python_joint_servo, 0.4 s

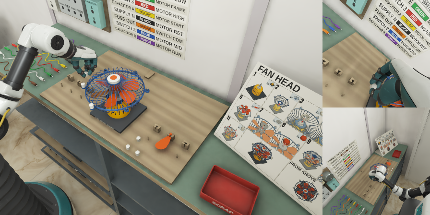R joints 18 2 110 0 -91 3, 504 -245 149, 1 -1 -100, 100 -5 1, 5, tips 15 33 124, 24 53 125, 6 53 125, -10 43 56, -22 42 51. Torso joints 450. Base. Camera 18 -861 731, 60 35 -72, 52 -85 1
arm.servo_j([0.318, 0.032, 1.925, -0.008, -1.590, 0.046])
arm.gripper.move(0.005)
arm.move_thumb(0.015, 0.033, 0.124)
arm.move_index(0.024, 0.053, 0.125)
arm.move_middle(0.006, 0.053, 0.125)
arm.move_ring(-0.010, 0.043, 0.056)
arm.move_little(-0.022, 0.042, 0.051)
torso.move(0.450)
base.move(0.000, 0.000, 0.000)

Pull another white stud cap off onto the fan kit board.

arm.servo_j([0.054, 0.034, 2.100, 0.161, -1.504, -0.162])
arm.gripper.move(0.000)
arm.move_thumb(0.016, 0.043, 0.121)
arm.move_index(0.023, 0.048, 0.123)
arm.move_middle(0.006, 0.048, 0.123)
arm.move_little(-0.021, 0.041, 0.052)
